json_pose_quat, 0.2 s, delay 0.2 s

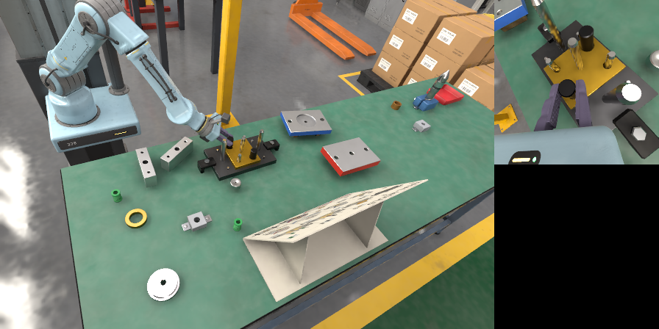R 533 452 69, 40 71 -57, 87 -49 -1, 23. Camera 1157 94 765, -54 39 -74, 46 88 13
{"arm": {"position": [0.533, 0.452, 0.069], "rotation": [0.235, -0.767, -0.446, -0.397], "gripper": 0.023}}

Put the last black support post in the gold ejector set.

{"arm": {"position": [0.532, 0.452, 0.061], "rotation": [0.235, -0.767, -0.446, -0.398], "gripper": 0.012}}
